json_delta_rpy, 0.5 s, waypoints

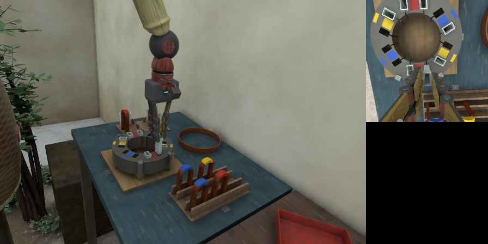R 575 -126 158, 1 0 -100, 100 0 1, 15. Base. Camera 245 -685 509, 55 72 -42, 82 -56 10

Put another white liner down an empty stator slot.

{"arm": {"position": {"x": -0.2, "y": 0.3, "z": -6.8}, "rotation": {"roll": -0.3, "pitch": -0.2, "yaw": 0.0}, "grip": 0.07}, "base": {"forward": 0.1, "left": 0.0, "turn_left": 0.0}}
